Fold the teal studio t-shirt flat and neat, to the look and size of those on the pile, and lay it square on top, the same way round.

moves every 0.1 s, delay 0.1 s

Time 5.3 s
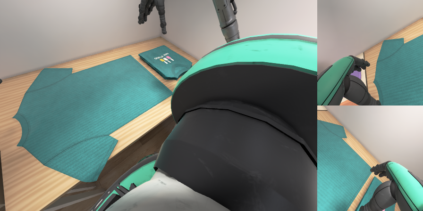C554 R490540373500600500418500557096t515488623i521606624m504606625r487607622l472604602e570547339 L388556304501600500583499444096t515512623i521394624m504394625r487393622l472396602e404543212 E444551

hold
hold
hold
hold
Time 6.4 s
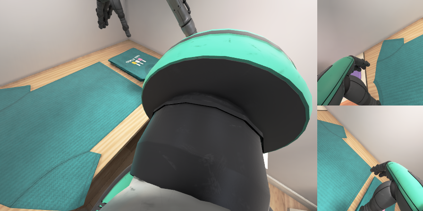C553 R469540369500600500410500544096t515488623i521606624m504606625r487607622l472604602e553547348 L378557285501600500590499457096t515512623i521394624m504394625r487393622l472396602e408543197 E435550

E630516
E631517
E615515
E584511
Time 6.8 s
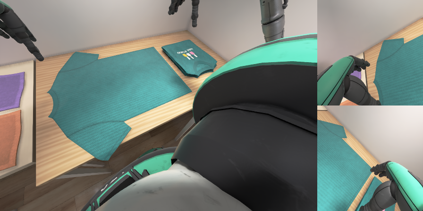C559 R536539369500600500441500581096t515488623i521606624m504606625r487607622l472604602e601546311 L417555338501600499560499420096t515512623i521394624m504394625r487393622l472396602e403542246 E463554

hold
hold
hold
hold
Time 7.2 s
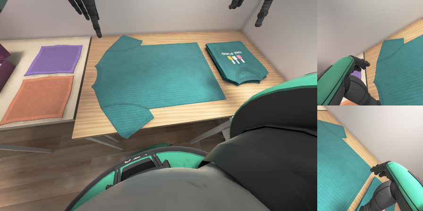C563 R573538355500600500466500594096t515488623i521606624m504606625r487607622l472604602e619545281 L450554358500600499535499406096t515512623i521394624m504394625r487393622l472396602e410541274 E480556

hold
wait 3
R500501500e500499499 L500501500e500499499
Re500498497 Le500496497
Re499496495 Le501493495
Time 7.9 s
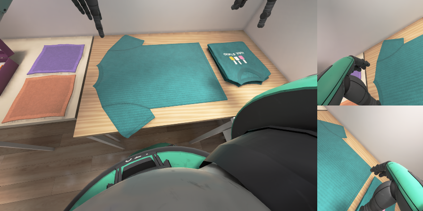C563 R574539355500600500467500594096t515488623i521606624m504606625r487607622l472604602e619545280 L451555358500600499534499406096t515512623i521394624m504394625r487393622l472396602e411541274 E480556

Re499495494 Le501491493
Re499494492 Le501489493
Re499493491 Le501488492
Re499492491 Le501487492
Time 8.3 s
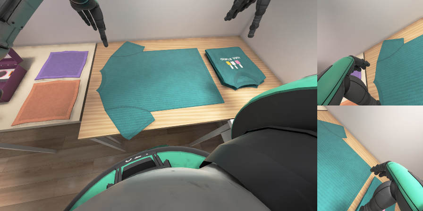C561 R573546357500600500466500594096t515488623i521606624m504606625r487607622l472604602e618551281 L450562361500600499534499406096t515512623i521394624m504394625r487393622l472396602e410545275 E480556

Re499492491 Le502487492
Re498492491 Le502487492
Re498491491 L500500500e502486493
Re499491491 L500500500e502487494
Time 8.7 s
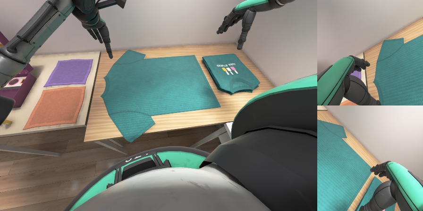C559 R572555360500600500466500594096t515488623i521606624m504606625r487607622l472604602e616557280 L449572364500600499534499406096t515512623i521394624m504394625r487393622l472396602e410549274 E480556

R500500499e499492493 Le501490495
R500499500e499494495 L500499500e501492496
R499499500e499496497 Le501495497
Re500497498 L500499500
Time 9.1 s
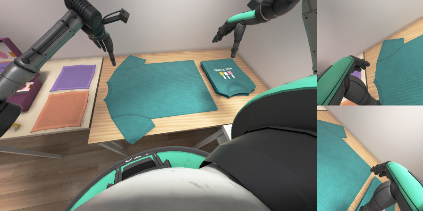C558 R571562362500600500466500594096t515488623i521606624m504606625r487607622l472604602e615560279 L448578366500600499535499406096t515512623i521394624m504394625r487393622l472396602e410551274 E480556

hold
hold
hold
hold
R503503496t500505501i500495501m500494500r500495500l500496502 L503500493t500495501i500505501m500506500r500506500l500504502
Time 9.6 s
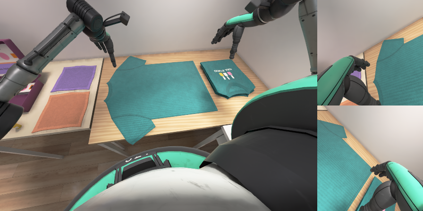C558 R571563362500600500466500594096t515488623i521606624m504606625r487607622l472604602e615560278 L448579366500600499535499406096t515512623i521394624m504394625r487393622l472396602e410551274 E480556

R506508492500501500500t500511501i500489501m500489500r500489500l500492504 L506502485500501500500t500489501i500511501m500511500r500511500l500508504
R508512489500502500500t500511501i500488501m500488500r500488500l500492504 L509504480500502500500t500489501i500512501m500512500r500512500l500508504
R508513488500502500500t500513500i500488500m500488500r500488500 L510505478500502500500t500488500i500512500m500512500r500512500
R508515488500502500500t500512500i500489500m500488500r500488500l501494503 L511506476500502500500t500488500i500511500m500512500r500512500l501506503
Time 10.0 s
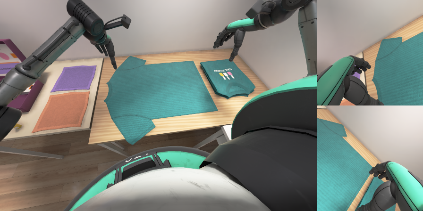C558 R573566360500600500468500595084t515497624i521595626m504597625r488597622l472598606e614564275 L450580361501600499533499406083t515503624i521405626m504403625r488403622l472402606e408553272 E480556

R509517488500502500500t500512500i500489500m500488500r500488500l501490503 L512508474500502500500t500488500i500511500m500512500r500512500l501509503
R510519487500502500500t500513500i500489500m500488500r500488500l500486502 L513510473500503500500t500488500i500511500m500512500r500512500l500511502
R510520486500502500500t500512500i500488500m500488500r500488500l500485501 L513512473i500503500m500501500r500505500l500509501e492507489
R510522486500502500500t500503500i500499500m500499500r500495500l500493500 L512513472500502500500t499500500i500501500m500501500r500501500l500502500
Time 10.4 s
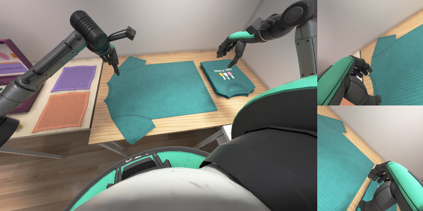C558 R577573355500600501470499596055t515512624i521582626m504582625r488582622l473586609e611572268 L455584351500600500530500405056t515489624i521418626m504418625r488418622l473412609e405557267 E480556

R509523486500502500500t501513498i500493499m500497499r500495500l500495500 L513514471500503500500t500498500i500503500m500503500r500502500l500504500
R509525487499503500500t500501500i500497500m500497500 L513516470499503500500t501490499i500508499m500506499l500504500
R508526487500503500500t500499500i500499500m500498500 L513517471499503500500t500499500i500502500m500502500r500502500l500502500
R508527488500503500500t500509498i500494499m500496499 L512519471500503500500t500495500i500503500m500502500r500501500l500501500
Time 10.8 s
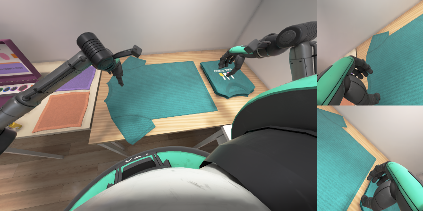C558 R581583349500600500474500596037t516523624i521574625m504576625r488575622l472577609e608579258 L461590339500600500527500404047t515484624i521423625m504422625r488421622l473419609e402561262 E480556

R508527488500503500500t500500501i500499500m500498500 L512520471500503500500t499504500i500498500m500500501
R507527489500503500500t500506500i500496500m500498500 L512521472500503500500t500502500i500499500
R507528490500502500500t500495501i500503501m500500501 L511521473500503500500l500501500e496508489
R506529491500502500500i500502500 L510522473499503500500
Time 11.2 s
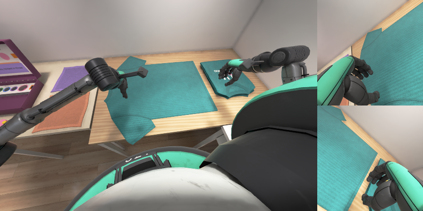C558 R584594344500600501478499598034t515524624i521571625m504573625r488574622l472576609e603583247 L466598327500600501523500403045t515483624i521424625m504423626r488422622l472420609e400566257 E480556

R505529491500503500500 L510522474499503500500
R504528492500503500500 L510522476500503500500
R504527493500502500500 L508522477
R503527494500502500500 L507524478500502500500
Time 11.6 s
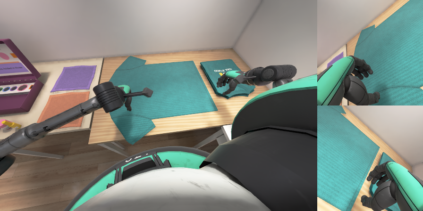C558 R586606340500600501481499598038t515521624i521573625m504573625r488574622l472576609e598586238 L470607316500600500519500402046t515484624i521423625m504423626r488422622l472420609e399570252 E480556

R503527495 L507525480
R503526495500501500500 L506525482
R502525496500501500500 L505525484500501500500e500506491
R502523497 L505524485
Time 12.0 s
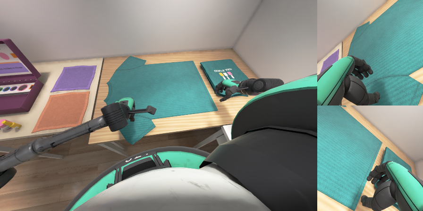C558 R588617338500600500483500599038t515521624i521573625m504573625r488574622l472576609e595587233 L473617308500600501517500401046t515484624i521423625m504423626r488422622l472420609e399574246 E480556

R501521497500501500500 L504522487500501500500
R501519498 L503521488499501500500
R501516498500501500500 L503518491500501500500
R500509499500501500500 L502511494
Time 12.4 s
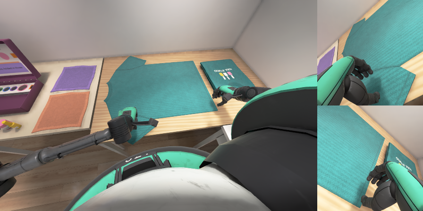C558 R588626337500600500484500599038t515521624i521573625m504573625r488574622l472576609e592588230 L474626302500600500515500401046t515484624i521423625m504423626r488422622l472420609e399576243 E480556

R500503500
hold
hold
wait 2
R500502500 L500502500
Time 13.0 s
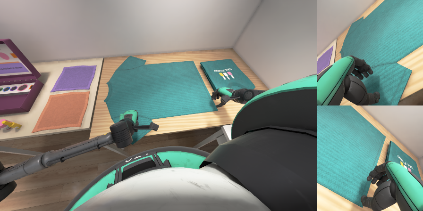C558 R588629337500600500485500599038t515521624i521573625m504573625r488574622l472576609e591588230 L475629301500600501515501401046t515484624i521423625m504423626r488422622l472420609e399577242 E480556

R501504500 L500504500
R501506500 L500507499
R500507500 L500508499
R500509500 L500509499
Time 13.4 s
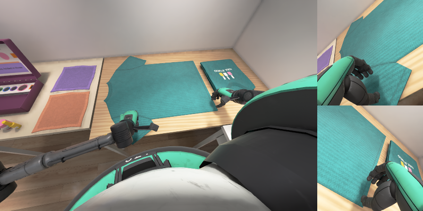C558 R589630337500600500485500599038t515521624i521573625m504573625r488574622l472576609e591588230 L475630301500600501515501401046t515484624i521423625m504423626r488422622l472420609e400578241 E480556

R501509500 L500508499
R501510500 L500509499
R501510500 L500509500
R501510500 L500510500
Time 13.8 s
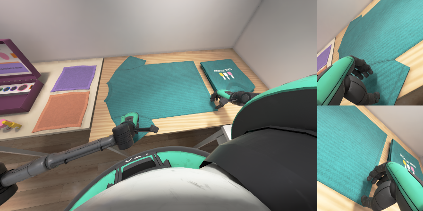C558 R589634337500600500485500599038t515521624i521573625m504573625r488574622l472576609e590589230 L475634300500600500515500401046t515484624i521423625m504423626r488422622l472420609e400579240 E480556

R501509500 L500510499
R500508500 L500509499
R500507500 L500508499e500499501
R500507500 L500506499
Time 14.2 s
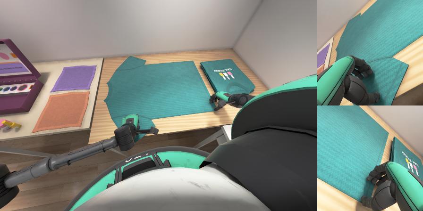C558 R589638337500600500485500599038t515521624i521573625m504573625r488574622l472576609e589589230 L475638300500600500515500401046t515484624i521423625m504423626r488422622l472420609e401580239 E480556

R501506500 L500505500
hold
hold
Lm500500499
